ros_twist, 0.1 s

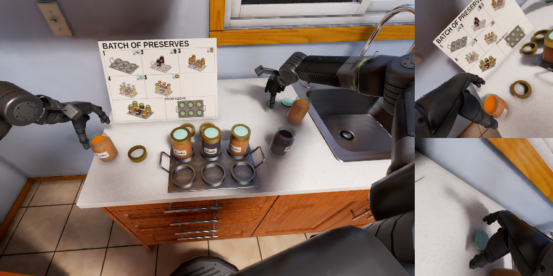R 591 -502 52, -1 1 -100, 90 -43 -1, 96, tips 15 -9 124, 24 103 125, 6 103 126, -10 40 66, -22 39 59. L 553 157 126, -1 -3 -100, -87 50 -1, 90, tips 15 6 125, 24 -99 126, 6 -100 125, -10 -40 66, -22 -39 60. Base. Head -20 50. Camera 65 -28 565, 60 -22 -76, -34 -94 0

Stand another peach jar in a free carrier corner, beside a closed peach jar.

right_twist: {linear: {x: 0.000, y: -0.048, z: -0.049}, angular: {x: -0.03, y: 0.01, z: 0.22}}
right_gripper: {position: 0.096}
right_thumb: {thumb_x: 0.000, thumb_y: 0.000, thumb_z: 0.000}
right_index: {index_x: 0.000, index_y: 0.000, index_z: 0.000}
right_middle: {middle_x: 0.000, middle_y: 0.000, middle_z: 0.000}
right_ring: {ring_x: 0.000, ring_y: 0.000, ring_z: 0.000}
right_little: {little_x: 0.000, little_y: 0.000, little_z: 0.000}
left_twist: {linear: {x: 0.005, y: 0.007, z: -0.001}, angular: {x: 0.02, y: -0.02, z: 0.01}}
left_gripper: {position: 0.090}
left_thumb: {thumb_x: 0.000, thumb_y: 0.000, thumb_z: 0.000}
left_index: {index_x: 0.000, index_y: 0.000, index_z: 0.000}
left_middle: {middle_x: 0.000, middle_y: 0.000, middle_z: 0.000}
left_ring: {ring_x: 0.000, ring_y: 0.000, ring_z: 0.000}
left_little: {little_x: 0.000, little_y: 0.000, little_z: 0.000}
cmd_vel: {linear: {x: 0.000, y: 0.000}, angular: {z: 0.00}}
head: {pan: 0.00, tilt: 0.00}
